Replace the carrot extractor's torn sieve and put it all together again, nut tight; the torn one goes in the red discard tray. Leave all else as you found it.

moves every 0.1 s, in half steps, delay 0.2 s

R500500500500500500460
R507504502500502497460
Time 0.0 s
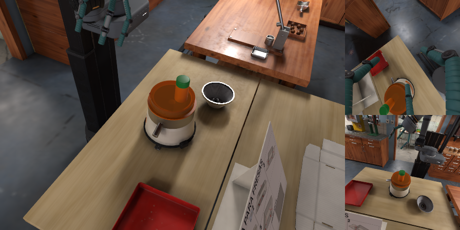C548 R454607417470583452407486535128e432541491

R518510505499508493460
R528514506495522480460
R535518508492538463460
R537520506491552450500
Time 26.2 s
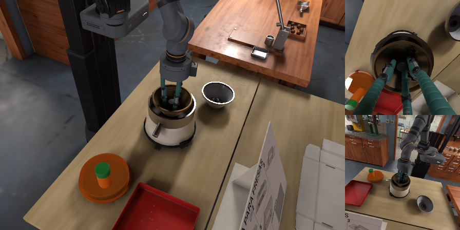C548 R510671422500600500570500571039e482558456

R500500500500608497500
R501500501500608497500
R499500501500610500500
R499500499500610500500
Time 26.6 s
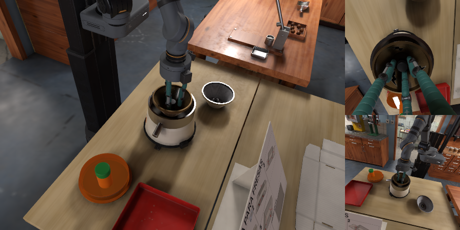C548 R510671422501600500600499496039e482558456

R501500499501608499500
R500500500501608499500
R499502501500608500500
R500502500500610500500e504500502
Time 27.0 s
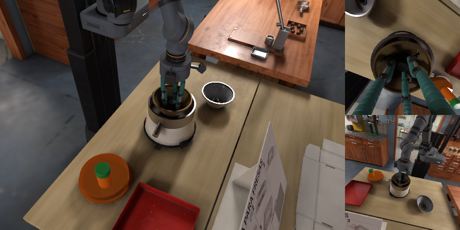C548 R510671422501600500564500423039e484557457

R500500500500610500500
R499500499501600499461
R500500500500556500500
R501500501500502500500
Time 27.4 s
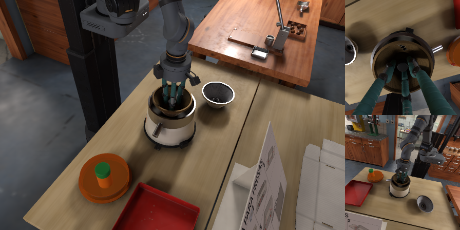C548 R510671422500600500486500401039e486557458

R500500500500448500500
R500500500499408501500
R500498500499392501500
R500498500499390501500
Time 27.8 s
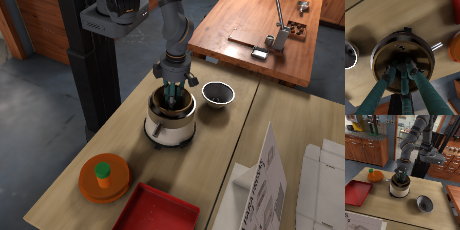C548 R510671422500600500498500400029e486557458

R500498500499390501500
R500496500499392501500
R500496500499390501500
R501496501499390501500
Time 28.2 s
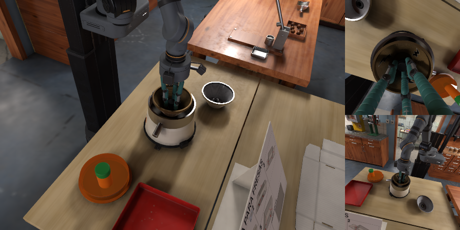C548 R510671422501600500573500432028e484557457

R501494501497390503500
R501494501497390503500
R501494501499390501500
R501494501499392501500
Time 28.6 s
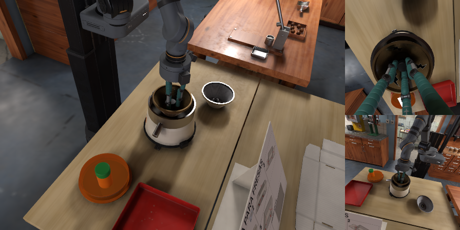C548 R510671422500600500600500508028e483557456

R501494501497392500500
R501494501499390501500
R501494501499390501500
R501494501497390500500
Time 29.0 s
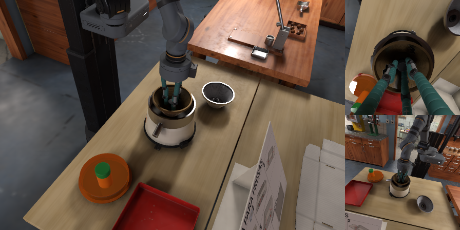C548 R510671422500600500561500579028e481558456

R501494501497390500500e487504501
R501494501497390500500
R501494501497392500500
R501494501497392500500
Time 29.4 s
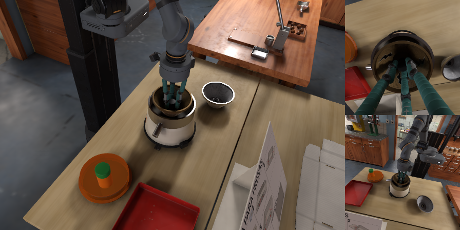C548 R510671422500600501481500598028e480559456

R501494501497392500500
R501494501497390500500
R501494501497390500500
R501494501497398500500
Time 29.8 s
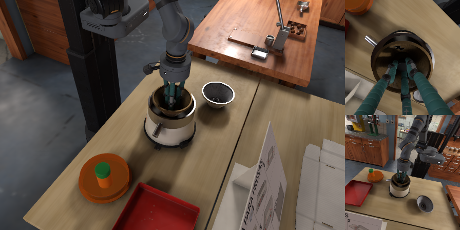C548 R510671422500600500415500553028e479560455

R501494501499438501500
R501494501499478501500
hold
hold
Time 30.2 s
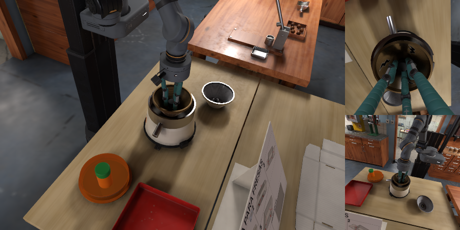C548 R510671422500600500400500496028e478560455

R499500501500500500500
hold
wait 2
R501498501500508500511
R501496501500522500500
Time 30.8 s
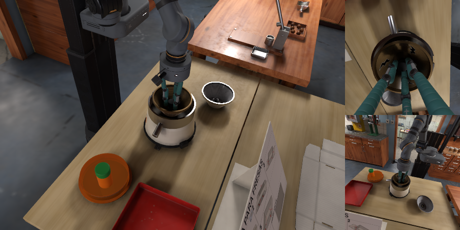C548 R510671422500600500400500495028e478560455

R501496501499556499500
R500498503500590500500
R500500500501606499500
R500500497501610499500
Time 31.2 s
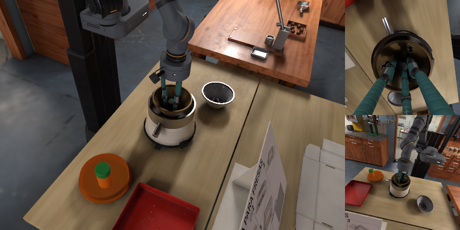C548 R510670422500600500401500516039e478560456

R499500499501610499500
R500500500501610499500
R500500500500610500500
R500500500500608500500
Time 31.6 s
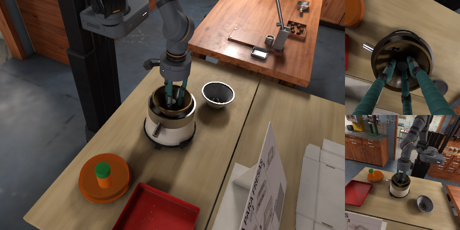C548 R510670422500600500445500584039e479559456

R500500500501608499500
R500500500501610499500
R500500500500608500500
R500502500500608500500e501498501
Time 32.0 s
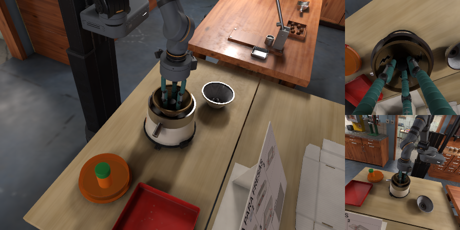C548 R510670422500600500525500597039e481558456

R500502500500610497500
R499500499500610497500
R500500500501610499500
R501500501500608500500
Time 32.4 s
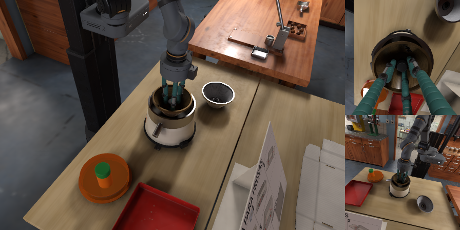C548 R510670422500600500589500546039e482558456

R500500500500608500500
R500500500501608499500
R500500500501608499500
R500500500500610500500
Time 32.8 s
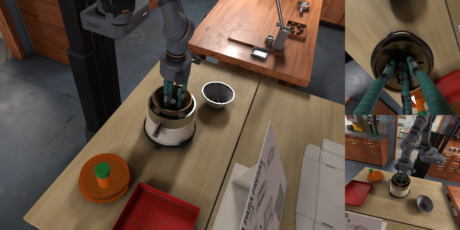C548 R510670422500600500594500465039e484557457

R500500500500610500500
R500500500500608500500
R500500500500608500500
R500500500500600500461e501500501
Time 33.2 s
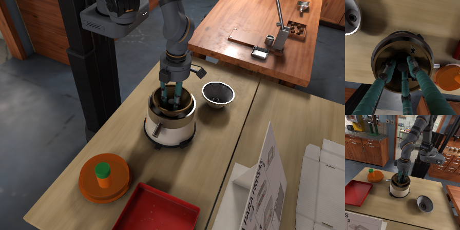C548 R510670422500600500537500407039e486557458

R500500500500556500500
R497500500500502500500
R500500500500448500500
R500500500500408500500
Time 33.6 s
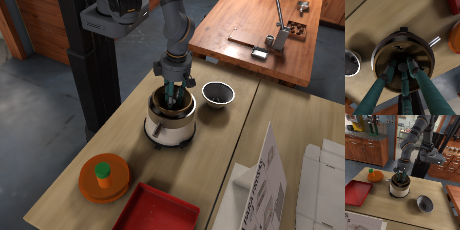C548 R510670422500600500472500404034e487557458

R500500500500394500500
R501500501499390501500
R501498501499390501500
R501498501499392501500
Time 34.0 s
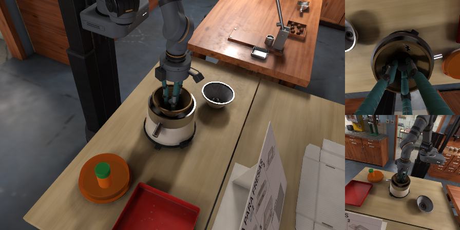C548 R510670422500600500529500404028e485557458

R501498501499392501500
R501496501499390501500
R501496501499390501500
R501496501499390501500
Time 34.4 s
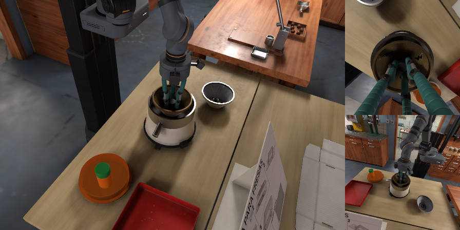C548 R510670422500600500590500457028e484557457

R501496501499390501500
R501496501499390501500
R501496501497392503500
R501496501497392503500
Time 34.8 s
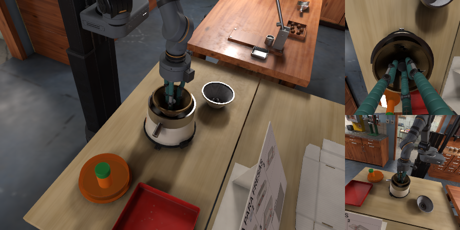C548 R510670422501600500592499539028e482557456

R501496501499390501500
R501496501499390501500
R501496501497390500500
R501496501496392501500
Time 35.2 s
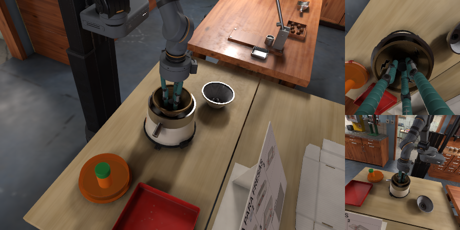C548 R510670422500600501533499594028e481558456

R501496501496392501500
R501496501497390500500
R501496501499390501500
R501496501497390500500
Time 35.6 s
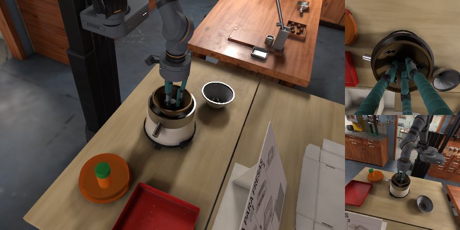C548 R510670422500600500453500588028e480559456

R501496501497392500500
R501494501496398501500
R501496501497436500500
hold
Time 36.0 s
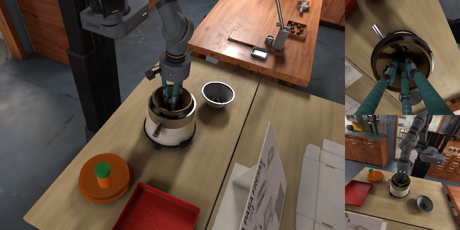C548 R510670422500600501403500524028e479559455

hold
hold
R500500500500500500500
hold
hold
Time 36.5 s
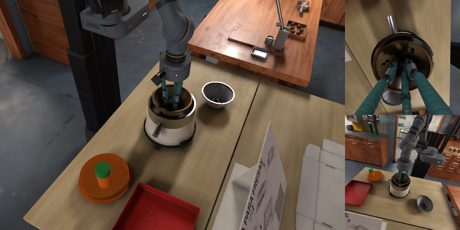C548 R510670422500600501400500495028e478560456

hold
R500500500500500500500
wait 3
R501498501500508500511
R501496501499520499500
R501496501499554499500
R500500500500590500500
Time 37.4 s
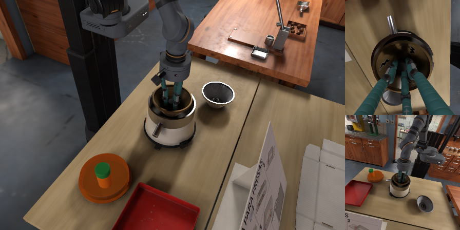C548 R510670422500600501400500498029e479560455

R500502500500606500500
R500500500501608499500
R500500500501608499500
R500500500501608499500
